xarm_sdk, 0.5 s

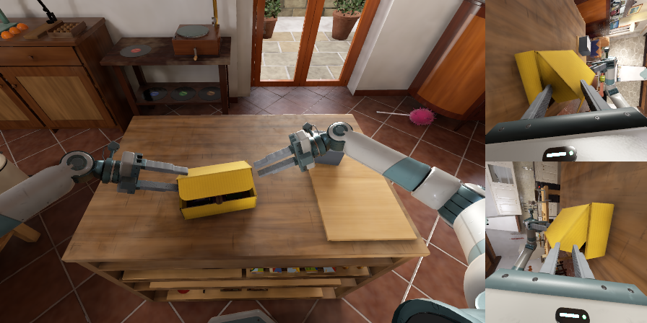R 558 -132 148, -7 94 -34, -11 -35 -93, 31. L 561 119 138, 4 -89 -45, 4 -44 89, 73. Base. Head -9 49. Camera 133 -11 688, 65 -10 -75, -15 -99 0
right.set_servo_cartesian([558.3, -131.6, 148.5, -110.2, 7.6, 1.5])
right.set_gripper_position(208)
left.set_servo_cartesian([560.9, 119.2, 137.7, 116.5, 1.3, 3.1])
left.set_gripper_position(482)
base.move(0.0, 0.0, 0.0)
head.move(-8.6, 48.7)

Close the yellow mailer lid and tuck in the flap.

right.set_servo_cartesian([491.1, -112.9, 182.9, -110.7, 3.1, -17.0])
right.set_gripper_position(3)
left.set_servo_cartesian([560.6, 125.2, 147.6, 135.3, 0.0, 3.1])
left.set_gripper_position(480)
head.move(-8.7, 48.7)
